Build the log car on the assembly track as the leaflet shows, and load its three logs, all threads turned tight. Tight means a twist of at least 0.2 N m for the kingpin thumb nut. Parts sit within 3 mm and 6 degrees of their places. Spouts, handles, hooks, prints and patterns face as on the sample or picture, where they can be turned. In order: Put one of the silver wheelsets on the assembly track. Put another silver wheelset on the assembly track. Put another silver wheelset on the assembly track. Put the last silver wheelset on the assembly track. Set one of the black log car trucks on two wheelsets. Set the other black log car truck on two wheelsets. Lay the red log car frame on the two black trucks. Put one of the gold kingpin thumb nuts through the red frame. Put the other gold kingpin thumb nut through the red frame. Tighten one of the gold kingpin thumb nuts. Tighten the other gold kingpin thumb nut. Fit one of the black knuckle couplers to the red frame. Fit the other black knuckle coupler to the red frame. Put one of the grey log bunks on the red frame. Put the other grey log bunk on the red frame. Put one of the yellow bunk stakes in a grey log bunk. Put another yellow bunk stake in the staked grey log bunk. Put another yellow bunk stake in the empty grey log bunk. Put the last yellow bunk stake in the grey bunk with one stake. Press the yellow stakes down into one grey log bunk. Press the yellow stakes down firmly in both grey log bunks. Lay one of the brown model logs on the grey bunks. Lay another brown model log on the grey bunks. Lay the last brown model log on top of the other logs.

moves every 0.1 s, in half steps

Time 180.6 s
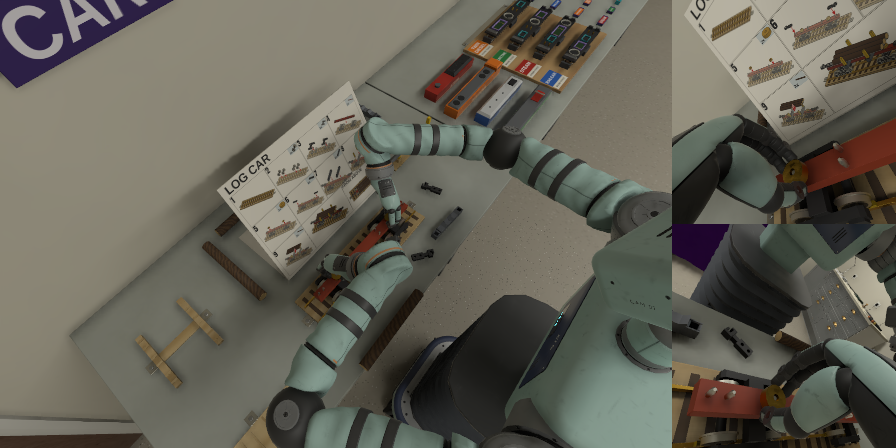C560 R524693367502600494524494403019t513524604i519556605m505555604e587655386 L491693329493600502593507465017t513475604i520444605m506446605e478654255

R501498498499542502500m500494498 L501498498501540503500i499508498
R504500497499582502500t501512497i499492498m500493498 L501500498501574503500t502486496i499508498m499507498
R505500496499598502500i499492498e587546523 L501500498504590502500
R505500496497600501500t501512497m500496499 L499500497502596501500
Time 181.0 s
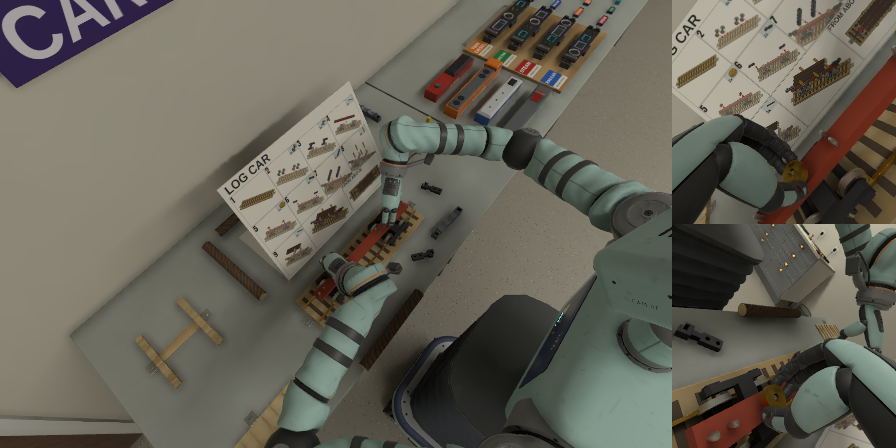C560 R524694366497600494465493406017t511524604i520554604m505553604e600662390 L491693329495600507561508421017t513475604i519445605m505447605e477658242

R503500495497600501500t502514496i499494499 L499500497500594500500
R501500494497600501500 L500500500501590498500t500488496m500505498
R500500496496600503500e561510509 L500500500501588498500t500489497i500507498
R500500496497600501500 L503500499503586499500i500506498m500504498
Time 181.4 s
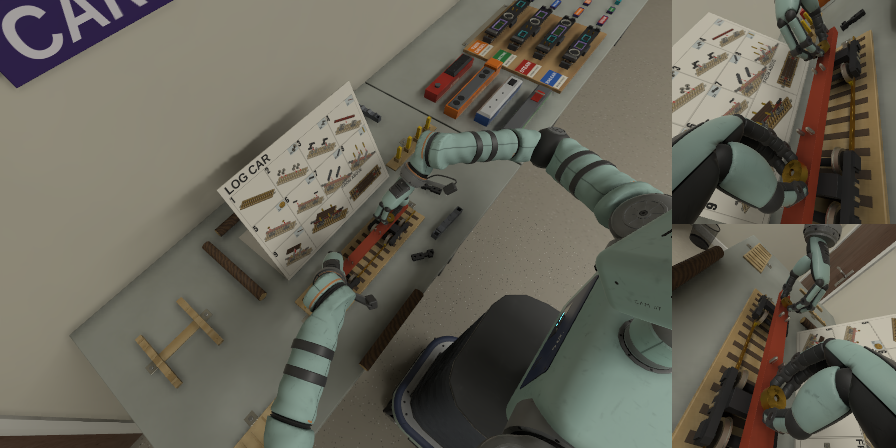C560 R524694366493600497410492457017t510524604i519554605m505553604e617665394 L491694329500600508498508400017t513475604i520445605m505447605e476654230

R500500496497598501500t505514496i500496498e516508499 L503500499503588499500t500489497m500504499
R497500496499594502500 L503500499501592498500e503516533
R497500496500592500500 L502500501501596498500
R497500494500594500500 L500500500500600500500
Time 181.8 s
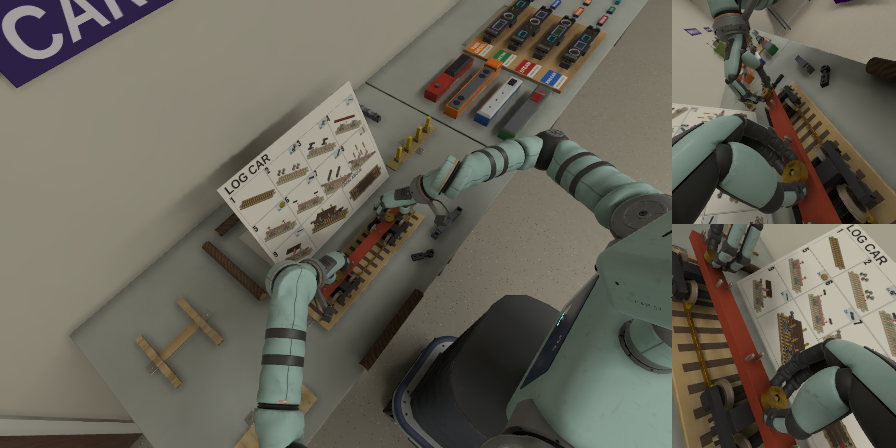C560 R524694366492600501404492527017t510524604i520554604m505553604e617666393 L491694329505600507434508425017t513475604i520445605m505447605e476656236

R496500495502594501500t507514496 L500502500499602502500
R496500495501592498500 L500502500497604501500
R498502495500586496500 L500502500497604501500
R498502495500576496500 L500502500497596501500
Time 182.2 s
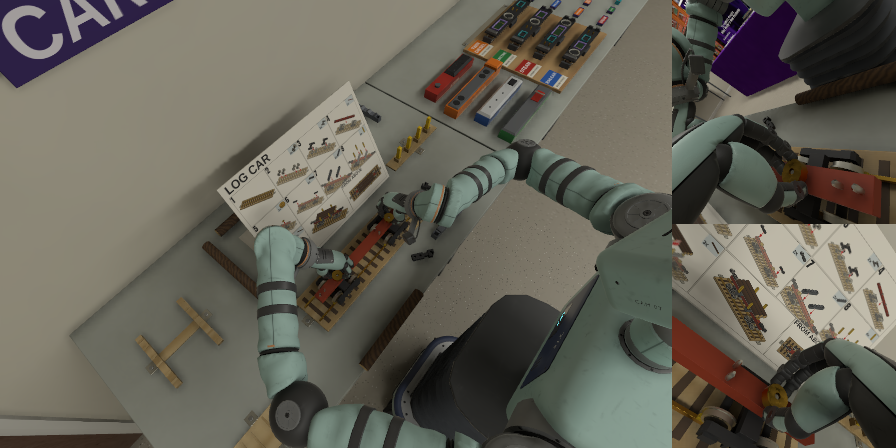C560 R524694366495600505441493581016t511525603i520555604m505554604e602669388 L491694329508600501401508493017t513475604i520445605m505447605e479654257

R497502496501546498500i499493499 L501502498499560502500
L501502498499522502500
hold
hold
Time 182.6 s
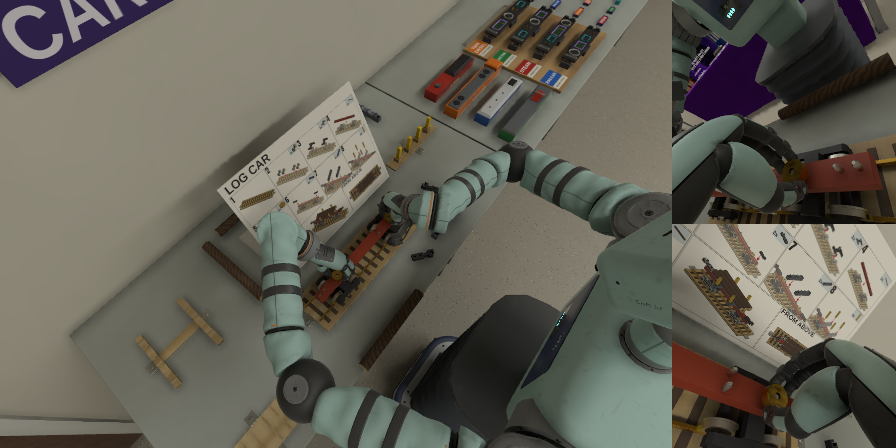C560 R524694366495600505453493588016t511526603i520555605m505554604e596668386 L491694329507600500401507510017t513475604i520445605m505447605e481651264

R497500496t505509498i499495499m500496499 L499500497t500491498i499505499
R497496496t502503500i500498500m500499500 L499496497t500497500i500502500m500501500
R497494496t500499500i500501500m500501500 L499496497t500501500i500499500m500499500
R497494496503494499500t500499500i500501500m500501500 L499494497500492500500t500501500i500499500m500499500
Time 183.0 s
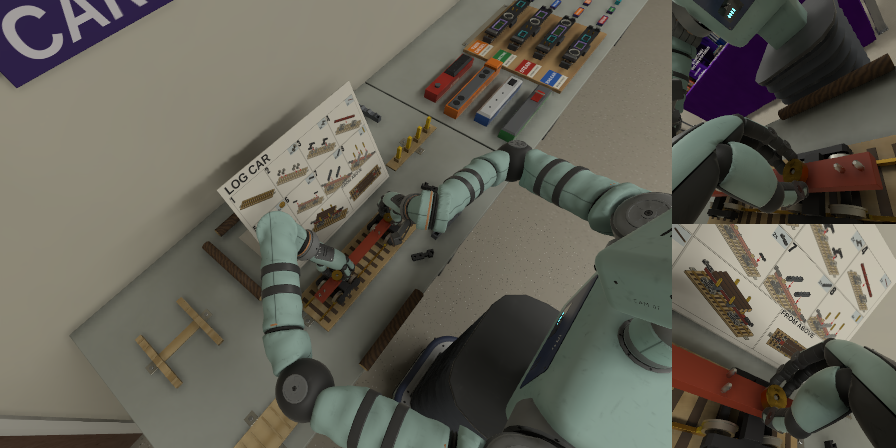C560 R524693366496600505452493587019t511524604i520556605m505555605e596667386 L491693329507600499401507510019t513476604i520443605m505446605e481651265

R499492497504458500500t500499500i500502500m500502500 L500492496501454498500t500502500i500498500m500498500
R501492498504420500500t501498500i500503500m500503500 L503492495501412498500t500502500i500498500m500498500
R503492499504398502500t501496500i500504500m500504500 L505494496501392498500t500505500i500495500m500494500
R505494498501390503500 L505494496504388497500t500505500i500496500m500494500
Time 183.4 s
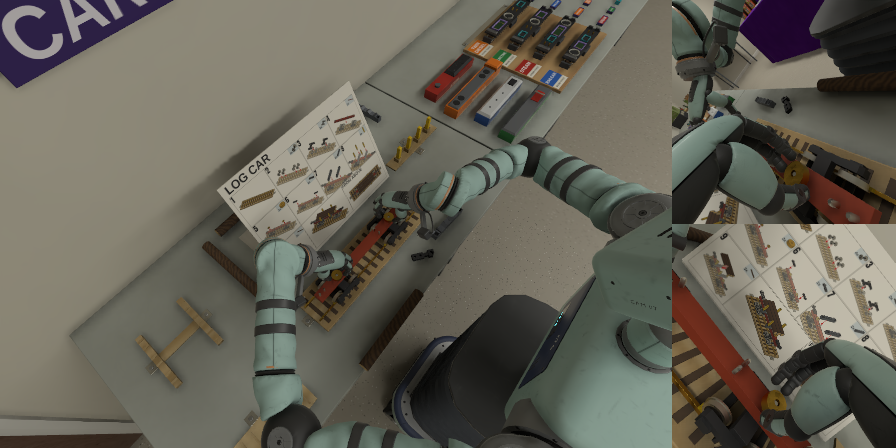C560 R524692366492600504410491544026t511521604i520560605m505559605e608669390 L491693329506600504415507447027t513480604i520440605m505441605e477655248

R504498500500388500500 L505494498504388497500i500498500
R504498502498390499500t500498500i500501500m500502500 L503496499502388496500
R501496503497392501500t501498500i500501500e514488507 L501498498502390496500
R500498500497390501500 L501498498504394497500t500501500
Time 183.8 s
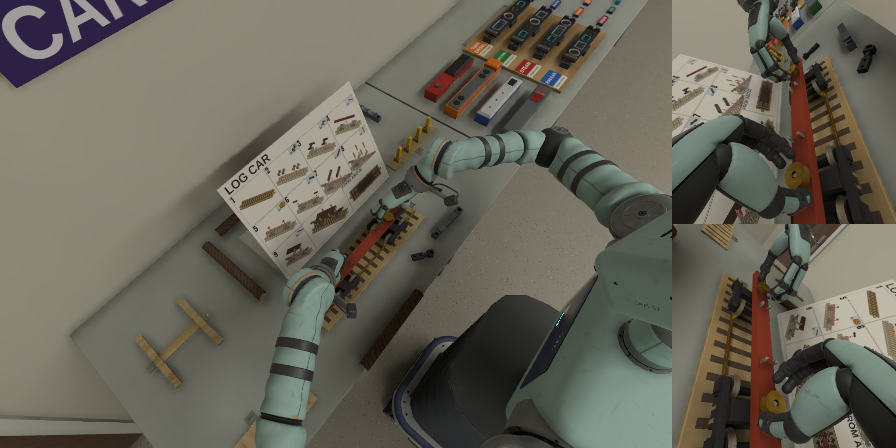C560 R524693366492600497407492463030t512518604i520561605m505561605e619665394 L491693329501600508483508402032t513482604i520438605m505438605e475652231

R500498500500390500500 L501496498503398499500m501500500
R502498501502390501500m500501501 L500496500502400501500
R501498503502390501500t500499501 L502498501502396501500
R499500502503390499500t500502500i500497500m500498500 L503498499502390501500t500497500i500503500m500503500
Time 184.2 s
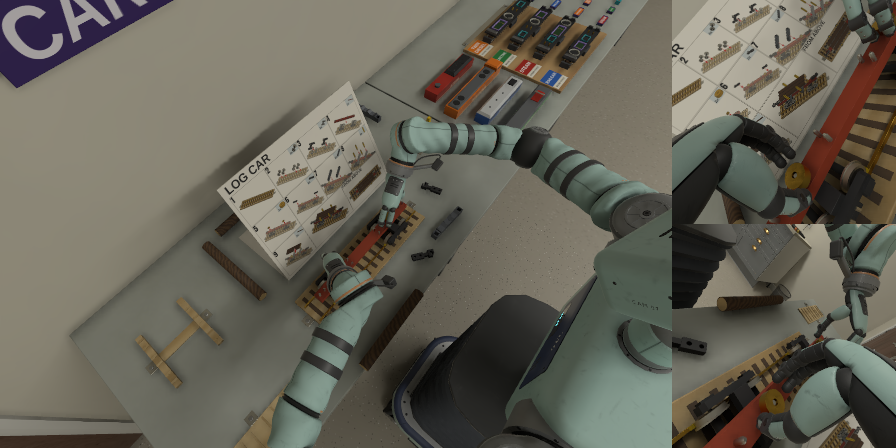C560 R524693366496600493465492407032t512517604i520561605m505562605e606663392 L491693329496600508558509419032t513483604i520439605m506438605e475653236

R500500500504388497500t500504500i500495500m500495500 L503498499498388499500t500495500i500505500m500506500
R500498500504396497500t500505500m500495500 L505498498496396498500
R501498498503436499500i499495500m500495500 L505498498496436500500t500496500i500505500m500506500
R504498497504478497500t500499500i499499500m500498500 Lt500496500
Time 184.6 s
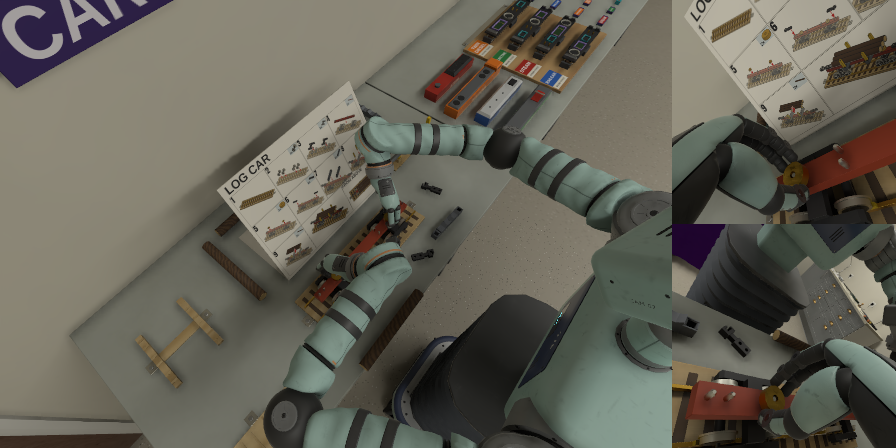C560 R524693367501600492523492403023t513521604i520556605m505557605e587655386 L491693329494600504593507464022t513479604i520444605m506444606e478652254

Rt500503499i499499499m500499499 L504498497498496499500t500496499m500502499
R504498497503500499500t501509498i500497499m500497499 Lt501491498i499504499m499504498
R501498498502500501500t502515496i499494498m500494497 L501496498499500502500t501485496i498507498m499507497
R500496500499508502500i499494498 L501496498500508504500t501486496i498508497
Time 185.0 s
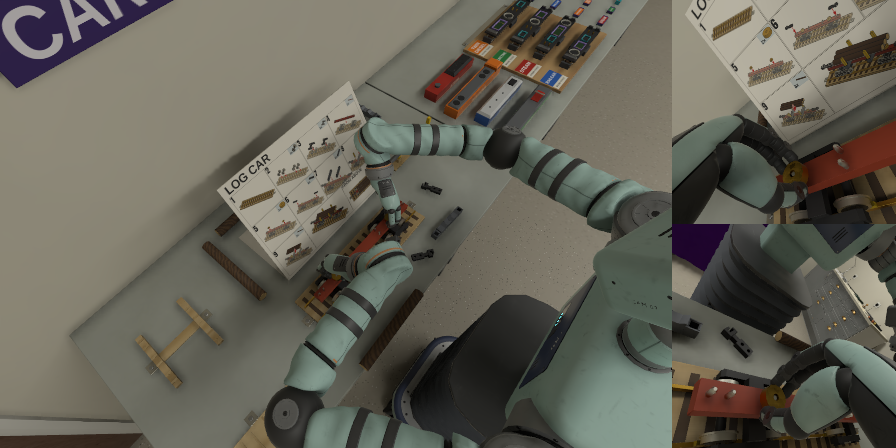C560 R524693367502600494524493403018t513524604i520555605m505554604e587655386 L491693329493600503593507465017t513475604i520445605m505446605e478652255

R503498499499542502500t501514496i499492498m500494498 L501498498501542503500t501486496i499509498m500507498
R504500497500580500500 L501500498501578503500t501487496
R503500495499598502500 L499500497501594503500
R503502495497602501500 L499500497502596501500t500489497i499507498m500505498e491492414
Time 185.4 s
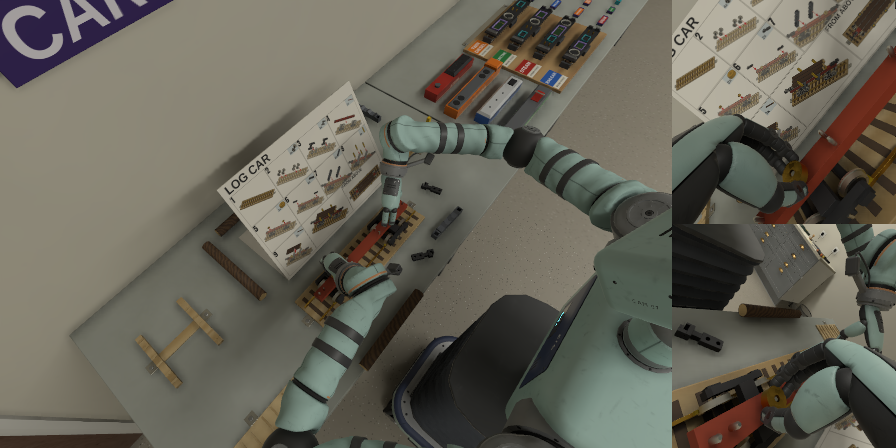C560 R524694367498600494475494403017t512524604i520553604m505554604e600661391 L491693329494600506567508426016t513475604i521445606m505447605e476656241

R503502495497602501500i499494499e583532514 L499502497501594498500t500491497i498506498
R501500494497600501500 L498502499501590498500t500492498i499505499m500504499
R500500496496600503500 L498500499501586498500t500493498i499504499m501503499
R499500497497600501500 L498500499501584498500
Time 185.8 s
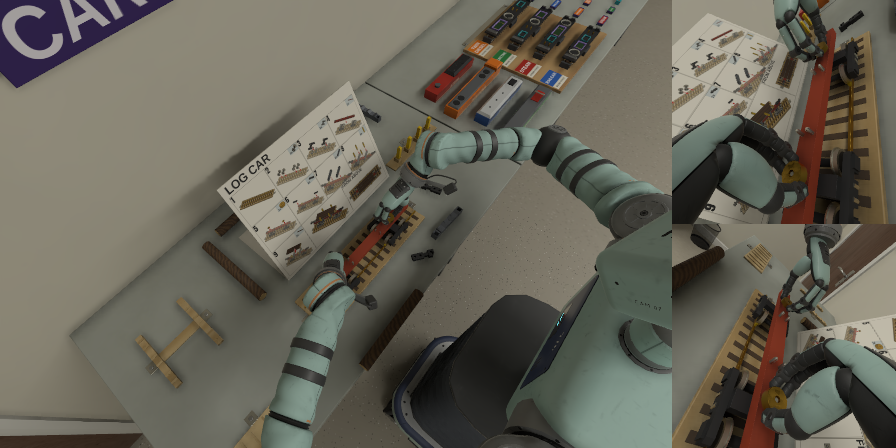C560 R525694366493600497410492457017t511523604i520553605m505554604e617664394 L492694329500600508497508400017t513476604i521446606m505447605e475651230

R497500496497596501500t504514496i499495498e518508500 L500500500503586499500t500493499
R497500496499594502500 L500500500503590499500t499494499m500503499e503520529
R499500497500592500500t505513496i499496498m500495498 L500500500500596500500
R497500496502592501500 L500500500500600500500
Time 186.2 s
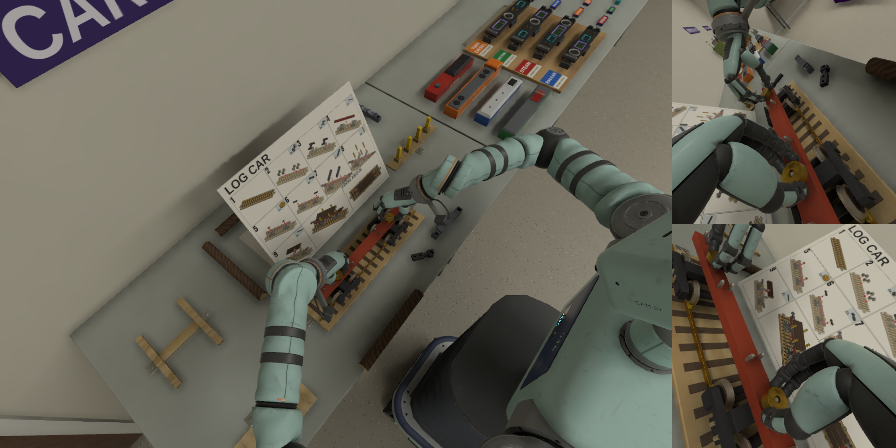C560 R524694366492600501404492525017t512524604i519553604m505554604e617665394 L491694329505600506434508425017t513476604i521446606m505446605e476653236

R497500496502594501500 L500500500500602500500
R497500496500592500500 L500502500499604502500t499495499
R498500495499588497500 L500502500499604502500
R498502495499578497500 L500502500499596502500i499504499m500503499
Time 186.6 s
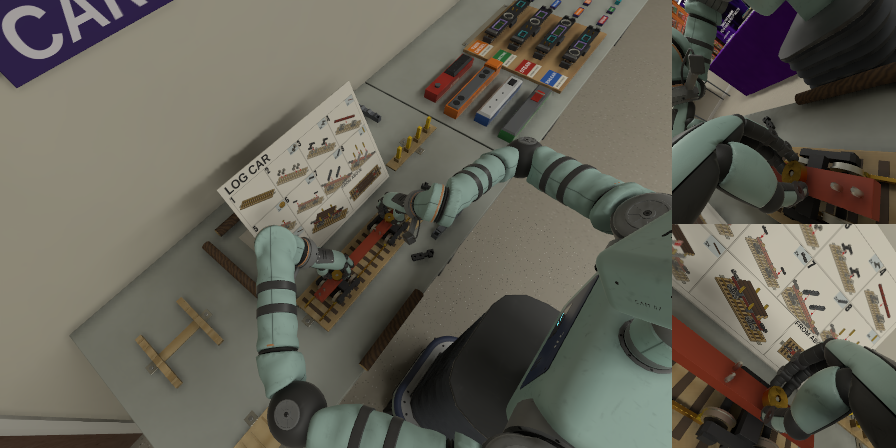C560 R524694366495600505441493580017t512524603i519553604m505554604e602667389 L491694329507600501401507492017t513476604i521445606m505446605e479652257

R498502495499548497500 L501502498499560502500
L501502498499522502500
R500502496501504498500
hold
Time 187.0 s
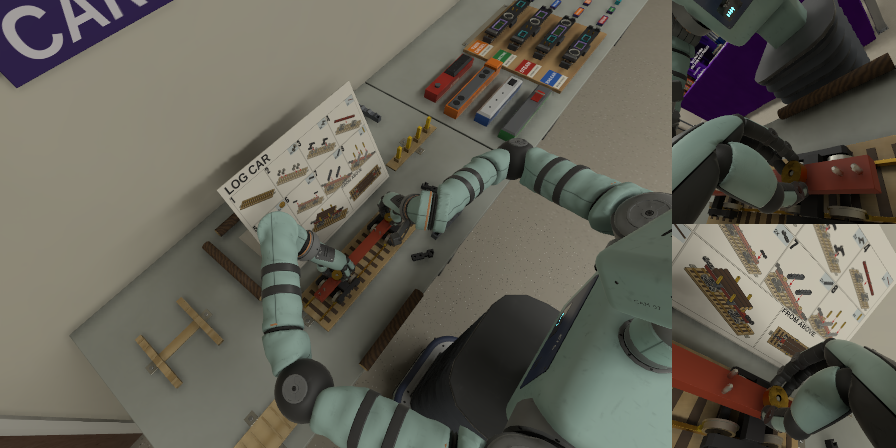C560 R524694366496600505453494588017t513525603i519554604m505555604e596666387 L491694329506600499401506510017t513476604i521445606m505446605e481650264

Rt503512497i499494499m500493498
Rt502509498i500495499m500495498 Lt499496499i499503499m501502500
R500500496t501503500i500498500m500498500 Lt500499500i500501500m500501500
R500498496t500499500i500501500m500501500e497508496 L499500497t500501500i500499500m500499500
R500496496t500499500i500502500m500501500 L499498497t500501500i500499500m500499500
R500494496t500498500i500502500m500502500 L499496497501494498500t500502500i500498500m500498500
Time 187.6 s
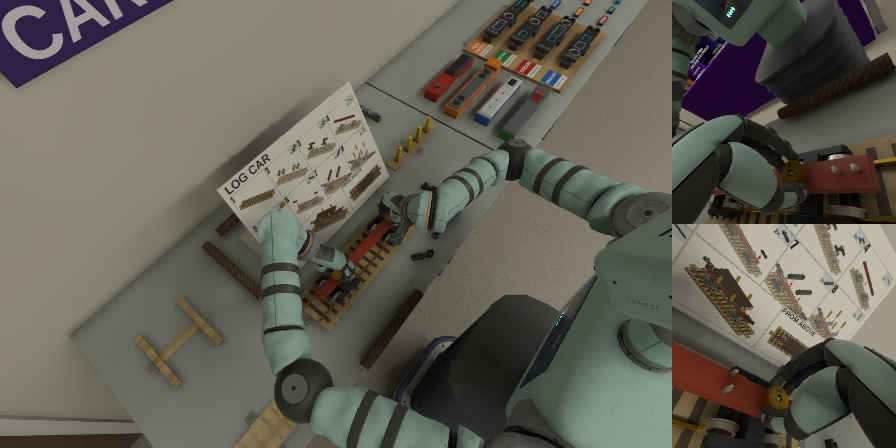C560 R524694366497600505453494588020t512523604i520555605m505556605e596667387 L491694329506600499401506510020t513477604i521444606m505445605e481650264

Rt500498500i500502500m500502500 L500494496501456498500t500503500i500498500m500498500
R500494496502496501500t500494500i500506500m500506500 L503492495501418498500t500506500i500494500m500494500
R493496487502482501500t500493500i500507500m500507500 L503492495501400498500i499494500m500494500
R487500482502468501500i500506500 L505494496502396496500i499496500
